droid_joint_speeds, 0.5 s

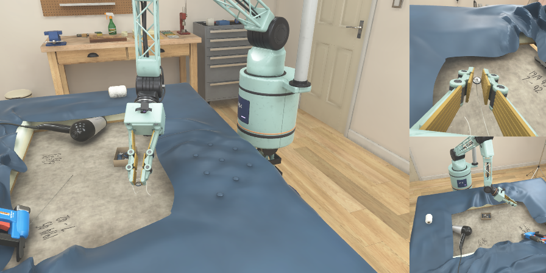R joints -21 54 123 129 53 2, 701 481 860, 28 77 -57, 94 -34 0, 19. Torso joints 149. Base. Camera 765 1291 1375, -29 -85 -44, -95 32 -1

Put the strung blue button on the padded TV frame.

[-0.13, -0.06, 0.05, 0.09, -0.02, 0.00, 0.92, 0.000, 0.000, 0.000, 0.000]
